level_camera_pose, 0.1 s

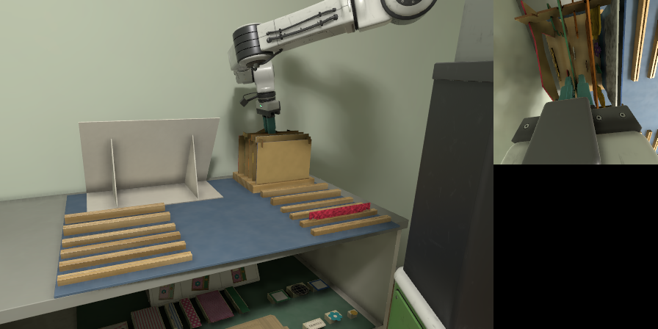R 96 228 1306, 16 99 7, 42 0 -91, 12. Base. Camera 427, 1 26 97, 100 -3 0
R524557577516599507542500409012 B500500500

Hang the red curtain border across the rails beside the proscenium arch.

R524549576516599507542500409012
